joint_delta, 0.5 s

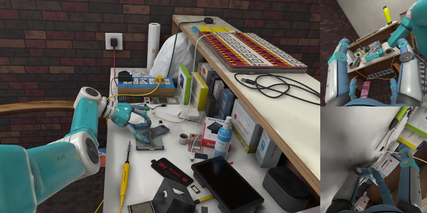R joints 51 20 -4 43 -41 -91 104, 589 -536 29, 2 -90 -44, -23 -44 87, 0, tips 0 -5 121, 75 0 122, 0 5 122, -79 0 119. L joints 37 45 -15 137 -82 46 -85, 336 64 327, 8 -99 -7, -95 -10 31, 126, tips 0 73 123, 73 0 123, 0 -73 123, -73 0 123. Torso joints 362. Camera -131 -443 528, 85 -16 -51, -14 -99 7

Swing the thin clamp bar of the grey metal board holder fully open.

R473494495509479540614500t500522481i500500500m500467466r502500501 L508497494494496501503500 T499
